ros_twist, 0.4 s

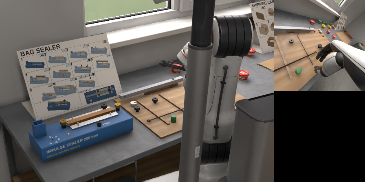R 457 -194 86, 0 1 -100, 64 -77 -1, 30, tips 21 41 177, 34 92 178, 9 92 178, -14 57 94, -31 56 84. Base. Camera -729 631 887, 80 -39 -47, -43 -90 1

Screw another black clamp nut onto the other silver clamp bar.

twist: {linear: {x: -0.053, y: -0.042, z: -0.044}, angular: {x: 0.00, y: 0.00, z: 0.19}}
gripper: {position: 0.030}
thumb: {thumb_x: 0.000, thumb_y: 0.000, thumb_z: 0.000}
index: {index_x: 0.000, index_y: 0.000, index_z: 0.000}
middle: {middle_x: 0.000, middle_y: 0.000, middle_z: 0.000}
ring: {ring_x: 0.000, ring_y: 0.000, ring_z: 0.000}
little: {little_x: 0.000, little_y: 0.000, little_z: 0.000}
cmd_vel: {linear: {x: 0.000, y: 0.000}, angular: {z: 0.000}}
